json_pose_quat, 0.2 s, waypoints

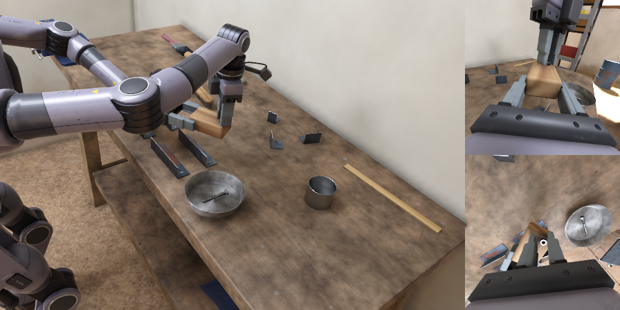R 573 -312 158, -1 2 -100, -36 -93 -1, 23. L 538 -239 123, 49 -87 -1, -87 -49 -1, 61. Camera 55 -984 715, 50 60 -62, 81 -58 9
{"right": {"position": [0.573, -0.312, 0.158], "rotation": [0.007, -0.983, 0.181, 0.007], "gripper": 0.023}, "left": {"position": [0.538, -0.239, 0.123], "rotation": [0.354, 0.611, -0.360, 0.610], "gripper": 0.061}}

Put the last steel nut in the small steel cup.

{"right": {"rotation": [0.009, -0.983, 0.181, 0.005]}, "left": {"rotation": [0.354, 0.610, -0.360, 0.611], "gripper": 0.051}}
